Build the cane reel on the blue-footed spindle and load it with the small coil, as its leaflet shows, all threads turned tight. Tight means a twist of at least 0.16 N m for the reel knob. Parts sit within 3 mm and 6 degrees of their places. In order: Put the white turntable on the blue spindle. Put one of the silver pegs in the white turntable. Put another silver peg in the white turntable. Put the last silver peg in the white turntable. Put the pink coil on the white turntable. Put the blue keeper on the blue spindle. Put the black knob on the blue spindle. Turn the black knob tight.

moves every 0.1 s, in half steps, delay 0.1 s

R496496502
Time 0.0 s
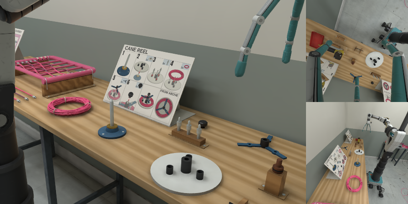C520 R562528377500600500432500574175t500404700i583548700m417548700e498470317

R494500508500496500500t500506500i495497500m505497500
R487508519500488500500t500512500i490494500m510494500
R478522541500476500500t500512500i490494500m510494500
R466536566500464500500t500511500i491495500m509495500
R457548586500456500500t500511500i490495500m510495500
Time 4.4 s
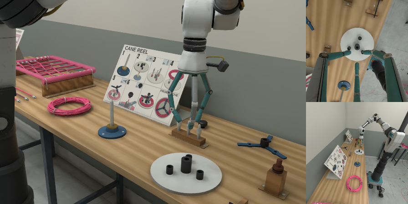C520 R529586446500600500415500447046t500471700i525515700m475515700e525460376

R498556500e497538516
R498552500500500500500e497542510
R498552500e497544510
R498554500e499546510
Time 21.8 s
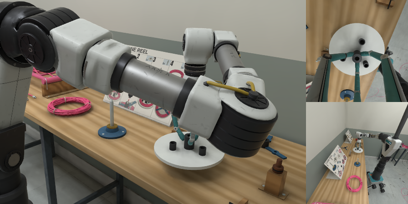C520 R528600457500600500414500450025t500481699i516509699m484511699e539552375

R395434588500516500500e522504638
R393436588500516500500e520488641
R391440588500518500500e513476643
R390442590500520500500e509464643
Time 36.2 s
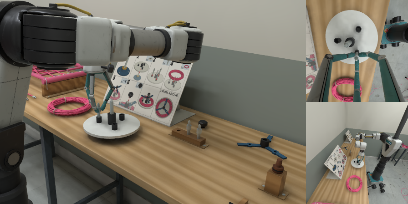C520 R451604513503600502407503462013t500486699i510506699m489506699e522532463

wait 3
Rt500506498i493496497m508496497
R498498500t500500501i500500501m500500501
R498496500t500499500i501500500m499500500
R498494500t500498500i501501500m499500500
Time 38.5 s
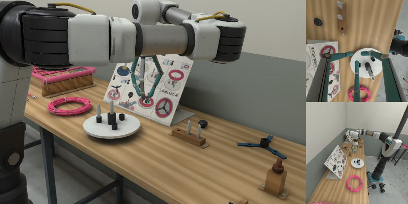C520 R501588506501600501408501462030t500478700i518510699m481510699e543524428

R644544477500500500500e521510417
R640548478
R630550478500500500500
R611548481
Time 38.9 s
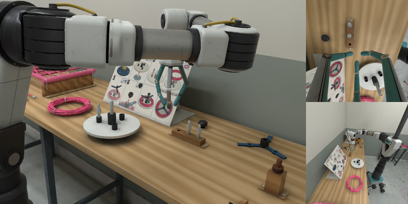C520 R520594503500600500408500462030t500478700i518510699m481510699e545525419

R585544485
R559538489
R534530494
R516524497
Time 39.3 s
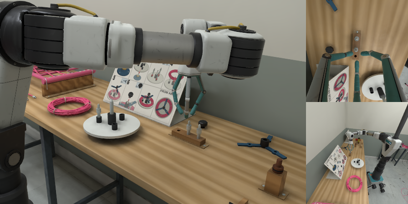C520 R535602500500600500408500462030t500478700i518510699m481510699e546528412

hold
hold
hold
R498498500500500500500
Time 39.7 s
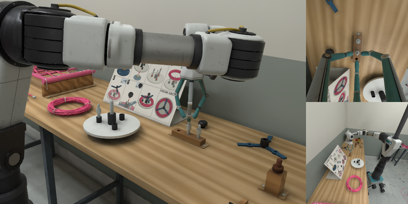C520 R536604500500600500408500462030t500478700i518510699m481510699e546528412

hold
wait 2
R498506498
R498516496
R498534496
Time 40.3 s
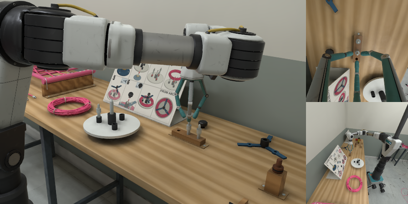C520 R536604500500600500408500462030t500478700i518510699m481510699e546529412

R500544496t500504500i498499500m502499500
R498546498t500506500i496498500m504498500
R498538498t500506500i496498500m504498500
Rt500506500i496498500m504498500
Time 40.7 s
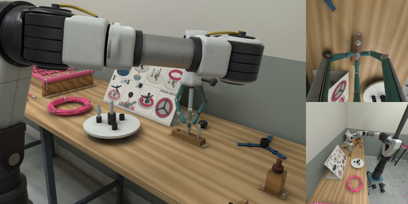C520 R536610500500600500408500462024t500482700i516509699m483509699e546531412

R498510498t500506500i496498500m504498500
R498502500t500506500i496497500m504498500
Rt500502499i498499499m502499499
Rt500506497i493495497m508495497
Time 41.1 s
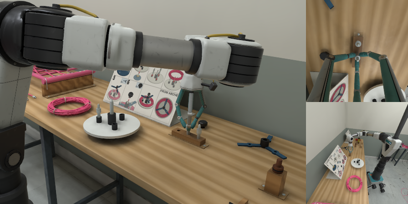C520 R536614500500600500408500462015t500488700i513508700m487508700e546532412

Rt500510495i487492494m513492494
Rt500513495i484491493m516491493
Rt500512496m515491494
Ri485491494
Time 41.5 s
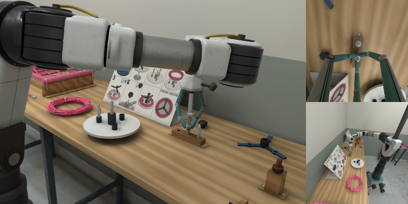C520 R536614500500600500408500462013t500490699i512507699m488507699e546532412

hold
Rt500511496
hold
R496494500
R496482500
R496466500
R490442499
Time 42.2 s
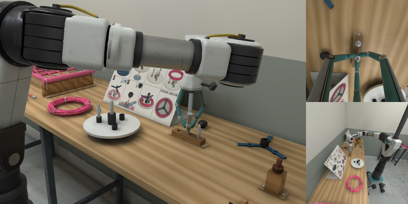C520 R536613500500600500408500462013t500490699i512507699m488507699e546532412

R480424499
R450416497
R418416497e501468510
R384428497e499476522
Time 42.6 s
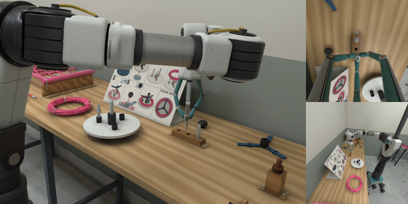C520 R531601500500600500408500462013t500490699i512507699m488507699e546528412

R366440498e496480534
R356456495
R350468495i484492494m516492494
R348476495
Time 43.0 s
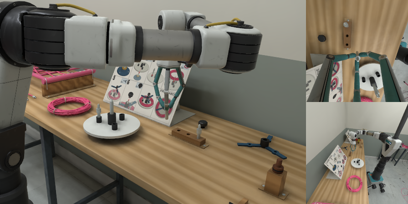C520 R510593500500600500408500462013t500490699i512507699m488507699e545525418

R348482495
R348488497
R350496495
R362502496
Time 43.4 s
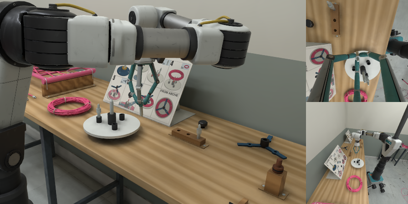C520 R490591499500600500408501462013t500490699i512507699m488507699e543525427

R378510495e470506572
R406514496
R432518498
R460520498
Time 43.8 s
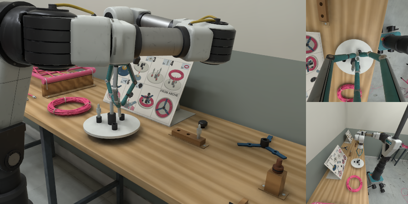C520 R471593499500600500407500462013t500490699i512507699m488507699e538526440

R480518499
R490512499
hold
Rt500510497
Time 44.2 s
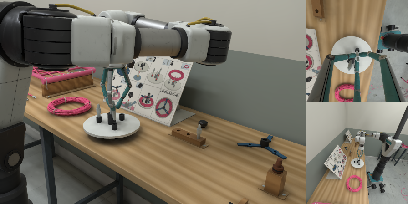C520 R468596499500600500408500462013t500490699i512507699m488507699e537528443

hold
R498498498
hold
hold
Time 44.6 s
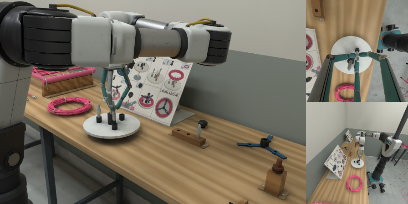C520 R468596499500600500408500462013t500490699i512507699m488507699e537528443

R500506498498500504500
R504514500496500508500
R504522500
R502526500498500506500
R498528500
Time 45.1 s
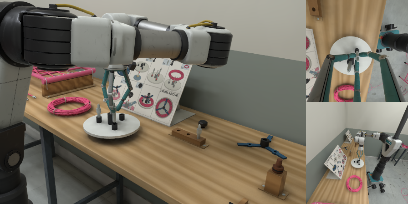C520 R469599499497600498408496462013t500490699i512507699m488507699e537530441

R498530500
R498530498
R498526498
R498518498
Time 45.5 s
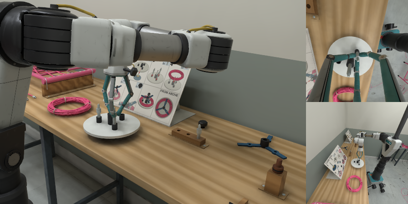C520 R469603499496600498408495462013t500490699i512507699m488507699e537532441

hold
Ri483492494
hold
hold
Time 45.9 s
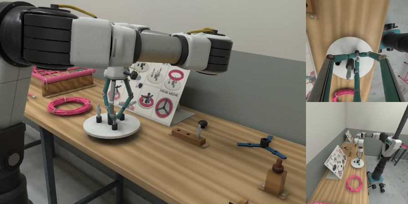C520 R469605499496600498408495462013t500490699i512507699m488507699e537534440

R496498500t500505499i491496497m508496497
Rt500499500i500499500m500500501
R496496500i501500500m499500500
R498494500t500499500i501501500m499501500
R498484500t500498500i501501500m499501500
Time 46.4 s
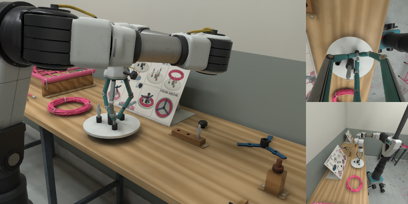C520 R469605499496600498408495462016t500488699i514508699m486508699e537533441

R498470500t500497500i502501500m498501500
R496446500t500492500i505503500m495503500
R498426498i504502500m496502500
R508416498t500495500
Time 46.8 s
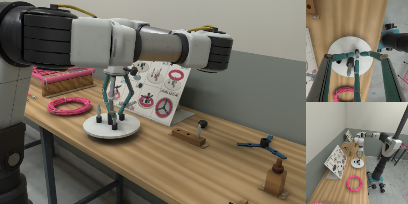C520 R469599499496600498408495462028t500480699i518511699m482511699e537531441

R522418497
R554434495500500498500
R585450493
R613470489
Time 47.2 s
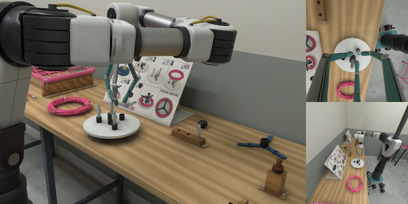C520 R475588498496600498408496462030t500479699i518511699m482511699e540526437

R629488488500500498500e534488404
R637502488e530492404
R639512488
R639518488500500496500
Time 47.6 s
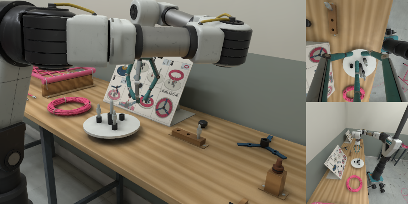C520 R496587497496600499408496462030t500479699i518511699m482511699e544524423

R639524486
R637528486502500496500
R637532488502500496500
R635538488
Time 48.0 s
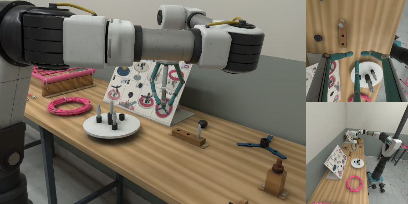C520 R518591495497600499408497462030t500479699i518511699m482511699e547525411

R631542488502500496500
R615542489502500496500
R597540490
R571536492
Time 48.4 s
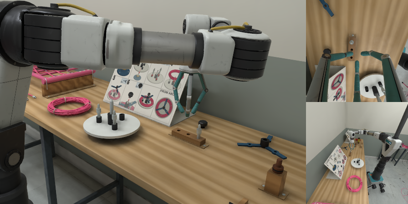C520 R537598493498600500408498462030t500479699i518511699m482511699e547527405

R548532495500500496500
R526526498
R512520499
hold
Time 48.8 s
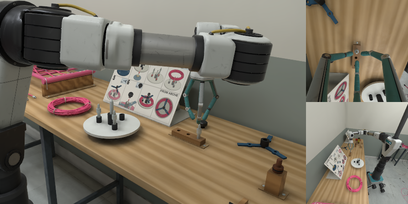C520 R544603493500600500408500462030t500479699i518511699m482511699e547528404

hold
hold
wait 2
R498506498
R498518496
